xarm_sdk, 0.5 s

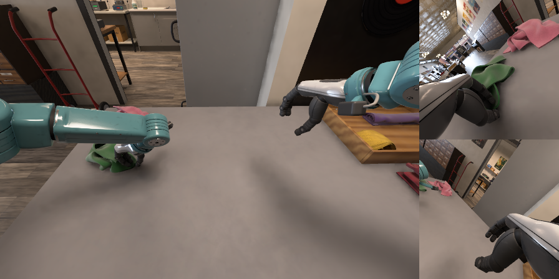R 513 -203 1043, 18 14 -97, 95 25 21, 48, tips 15 15 124, 21 78 126, 4 78 125. L 548 265 838, 3 14 -99, -19 -97 -15, 13, tips 15 -32 124, 21 -60 125, 4 -60 125. Base. Head 0 43. Camera 186 0 1283, 73 0 -68, 0 -100 0
right.set_servo_cartesian([512.7, -203.2, 1043.3, 167.9, -5.3, 105.8])
right.set_gripper_position(423)
right.move_thumb(14.8, 15.3, 124.3)
right.move_index(21.0, 78.1, 125.5)
right.move_middle(4.1, 77.9, 125.3)
left.set_servo_cartesian([548.1, 264.8, 838.0, -171.5, -0.1, -10.9])
left.set_gripper_position(119)
left.move_thumb(15.4, -31.7, 124.2)
left.move_index(21.1, -60.4, 125.5)
left.move_middle(4.2, -59.9, 125.4)
base.move(0.0, 0.0, 0.0)
head.move(0.0, 42.9)

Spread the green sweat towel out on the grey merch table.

right.set_servo_cartesian([512.7, -203.2, 1043.2, 167.9, -5.4, 105.7])
right.move_thumb(14.9, 15.4, 124.3)
right.move_index(21.0, 77.9, 125.5)
right.move_middle(4.1, 77.2, 125.3)
left.set_servo_cartesian([548.4, 269.7, 838.1, -169.9, 0.3, -10.9])
left.set_gripper_position(0)
left.move_thumb(15.5, -39.0, 124.3)
left.move_index(21.1, -49.9, 125.2)
left.move_middle(4.2, -50.3, 125.5)
base.move(0.0, -0.2, 0.0)
